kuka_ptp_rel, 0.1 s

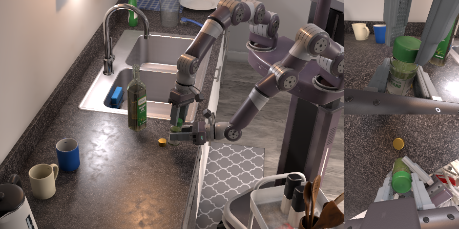R joints -16 54 6 63 0 45 92, 618 -34 132, 20 5 -98, -95 -24 -21, 38. L joints -13 51 80 14 149 53 7, 635 -35 77, 79 -60 -10, -61 -77 -17, 43. Torso joints 822. Camera 1500 1155 1189, -48 -67 -57, -82 57 2

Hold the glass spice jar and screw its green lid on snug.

R: PTP_REL {A1 -0.02, A2 0.17, A3 -0.10, A4 -0.25, A5 -0.05, A6 0.36, A7 2.20}
R: GRIP(27.7)
L: GRIP(33.5)
